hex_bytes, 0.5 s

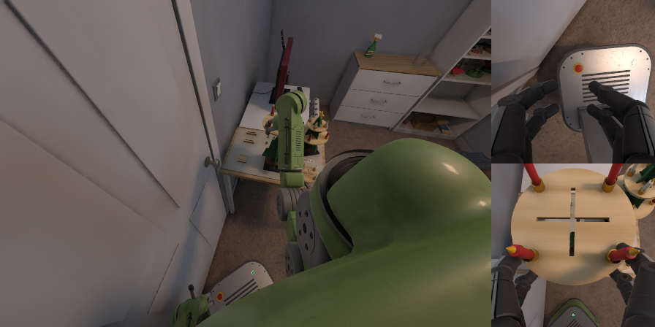R 166 529 586, 9 87 49, 98 0 -18, 122, tips 19 -73 147, 18 65 146, -18 58 147, -18 -59 147. L -213 1091 -59, 5 100 8, 91 -8 42, 39, tips 18 28 147, 18 -28 147, -18 -28 147, -18 28 147. Base. Head -31 53. Camera 1640, 0 80 60, 100 0 0

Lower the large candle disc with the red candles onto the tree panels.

7BB8628957F28098092748047F17F38007F28008008008008007F37FE800800800800800800AF8800800800800800800800800800800800800800800800800800
